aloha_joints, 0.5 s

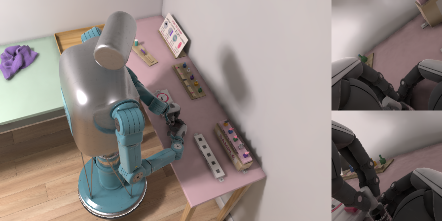R joints -3 13 -15 87 89 -43 -15, 371 -41 817, -13 92 -38, 99 14 0, 20, tips 16 28 124, 25 62 126, 6 63 125. L joints 30 -1 -74 99 -17 -107 86, 366 -37 860, 6 2 -100, -94 -33 -6, 7, tips 15 -36 124, 24 -58 125, 6 -58 125. Torso joints 366. Base. Camera -157 -846 2213, 30 51 -80, 91 -40 9
[0.530, -0.019, -1.283, 1.720, -0.302, -1.873, 1.500, 0.08, 0.015, -0.036, 0.124, 0.024, -0.058, 0.125, 0.006, -0.058, 0.125, -0.056, 0.220, -0.256, 1.527, 1.553, -0.758, -0.263, 0.20, 0.016, 0.028, 0.124, 0.025, 0.062, 0.126, 0.006, 0.063, 0.125, 0.366, 0.000, 0.000, 0.000]

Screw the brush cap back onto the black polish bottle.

[0.568, 0.122, -1.320, 1.855, -0.192, -1.685, 1.306, 0.00, 0.016, -0.051, 0.119, 0.023, -0.051, 0.123, 0.005, -0.051, 0.122, -0.056, 0.219, -0.257, 1.522, 1.551, -0.757, -0.264, 0.05, 0.016, 0.047, 0.118, 0.023, 0.051, 0.122, 0.006, 0.056, 0.122, 0.366, 0.000, 0.000, 0.000]
